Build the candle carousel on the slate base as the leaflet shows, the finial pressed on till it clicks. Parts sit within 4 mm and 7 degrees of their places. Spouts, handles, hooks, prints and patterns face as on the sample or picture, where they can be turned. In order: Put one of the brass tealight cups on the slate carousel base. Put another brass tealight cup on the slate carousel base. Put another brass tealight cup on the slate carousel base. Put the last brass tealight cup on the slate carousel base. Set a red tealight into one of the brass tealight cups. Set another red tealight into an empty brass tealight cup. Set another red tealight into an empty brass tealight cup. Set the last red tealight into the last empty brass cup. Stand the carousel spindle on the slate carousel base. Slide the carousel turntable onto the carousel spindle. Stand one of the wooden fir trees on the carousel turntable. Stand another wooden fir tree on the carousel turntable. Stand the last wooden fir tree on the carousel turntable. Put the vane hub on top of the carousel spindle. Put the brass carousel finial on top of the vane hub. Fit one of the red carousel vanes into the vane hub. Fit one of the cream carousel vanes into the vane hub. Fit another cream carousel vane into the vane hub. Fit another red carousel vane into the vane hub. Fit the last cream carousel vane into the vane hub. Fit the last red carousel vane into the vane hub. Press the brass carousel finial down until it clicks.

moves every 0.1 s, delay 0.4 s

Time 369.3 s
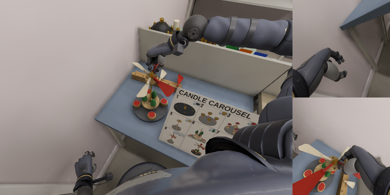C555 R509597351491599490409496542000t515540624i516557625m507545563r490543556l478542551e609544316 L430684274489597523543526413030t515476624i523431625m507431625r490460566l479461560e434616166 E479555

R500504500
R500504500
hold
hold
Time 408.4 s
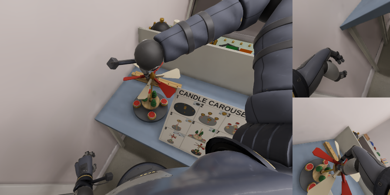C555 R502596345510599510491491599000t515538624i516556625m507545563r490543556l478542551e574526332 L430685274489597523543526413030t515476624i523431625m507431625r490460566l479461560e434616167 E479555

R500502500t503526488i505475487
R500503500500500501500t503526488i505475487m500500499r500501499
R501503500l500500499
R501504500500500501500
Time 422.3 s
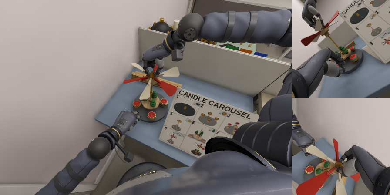C555 R507595346500600500403500525007t515530625i515561626m506543566r490541559l479540554e606537317 L489642312526587543455550426004t515463625i523444626m506444625r490460566l479461560e407624219 E479555

hold
hold
hold
hold
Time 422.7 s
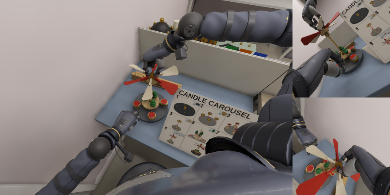C555 R507596346499600500402499518007t515530625i515561626m506543566r490541559l479540554e605538317 L489642312526587543455550426004t515463625i523444626m506444625r490460566l479461560e408624219 E479555

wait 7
R499500500
R499500500500500501500
R499501500
R500502499
hold
hold
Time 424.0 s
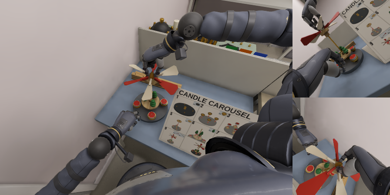C555 R506596346499600500402499519007t515530625i515561626m506543566r490541559l479540554e605538317 L489642312526587543455550426004t515463625i523444626m506444625r490460566l479461560e408624219 E479555

hold
Rt500503499i500497499 Lt500508500i500492500m500492500
Rt500501500i500499500 Lt500516500i500484500m500483500
Rt500499500i500502500 Lt500516500i500484500m500484500
Rt500497500i500503500
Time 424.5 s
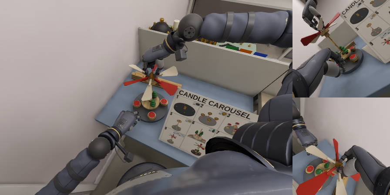C555 R506596346498600500402498519007t515530625i515561626m506543566r490541559l479540554e606538317 L489642313526587543455550426004t515463625i523444626m506444625r490460566l479461560e408624219 E479555

Rt500496500i499504500
Rt500493500i499508500m500500502r500500502l500500502
Rt500491499i500511499m500501504r500500503l500499502
R500500500t500494499i500508499r500501503l501498503
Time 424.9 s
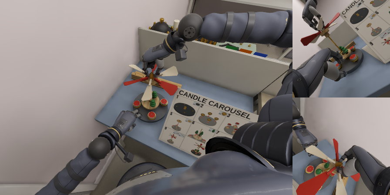C555 R506596346498600500402498519009t515529625i515563626m506543566r490541559l479540554e606538317 L489642312526587543455550426036t515478625i523428626m506427625r490460566l479461560e408624219 E479555

Rt500497500m500501503r500500502l501499503
Rm500499504r500500502
Rr500500502l500500502
Rm500500502r500500502
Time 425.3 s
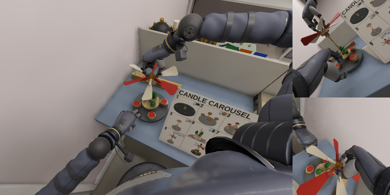C555 R506596346498600500402498519024t515520624i515574625m506544570r490541562l478539556e606538317 L489642312526587543455550426040t515481625i523426626m506426625r490460566l479461560e408624219 E479555

Rm500500501l500500501
Rr500499501
R500496500
R500488500
R500479500
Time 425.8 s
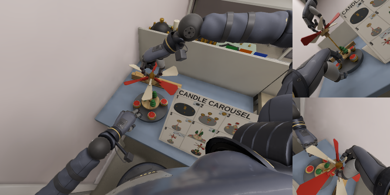C555 R506596346498600500402498519025t515519625i515575625m506543574r490541565l478539559e606538317 L489642312526587543455550426040t515481625i523426626m506426625r490460566l479461560e408624219 E479555

R500472500
R500464500e500488497
R500458500e499483496
R500459500e498485497
R500468499
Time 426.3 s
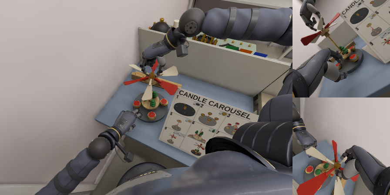C555 R506591346498600500402498519025t515519625i515575625m506543574r490540566l478539559e606537317 L489642312526587543455550426040t515481625i523426626m506426625r490460566l479461560e408624219 E479555

R500480500
hold
R500498500
hold
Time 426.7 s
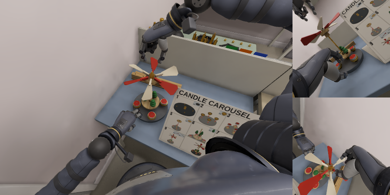C555 R507575346498600500402498518025t515519625i515575625m506543574r490540566l478539559e606531316 L489642312526587543455550426040t515481625i523426626m506426625r490460566l479461560e408624219 E479555

hold
hold
hold
hold
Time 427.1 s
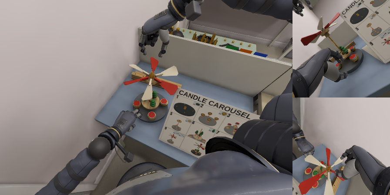C555 R507570346498600500402498519025t515519625i515575625m506543574r490540566l478539559e605530315 L489642312526587543455550426040t515481625i523426626m506426625r490460566l479461560e407624219 E479555

hold
hold
hold
hold
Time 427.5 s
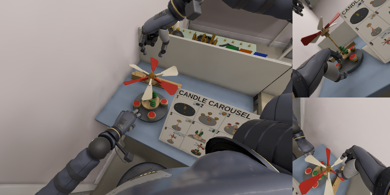C555 R507570346498600500402498519025t515519625i515575625m506543574r490540566l478539559e605530315 L489642312526587543455550426040t515481625i523426626m506426625r490460566l479461560e408624219 E479555

hold
hold
hold
hold
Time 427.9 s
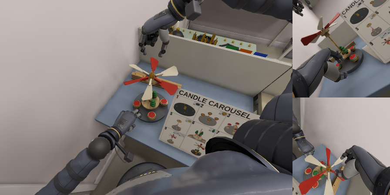C555 R506570346498600500402498519025t515519625i515575625m506543574r490540566l478539559e605530315 L489642312526587543455550426040t515481625i523426626m506426625r490460566l479461560e408624219 E479555

done
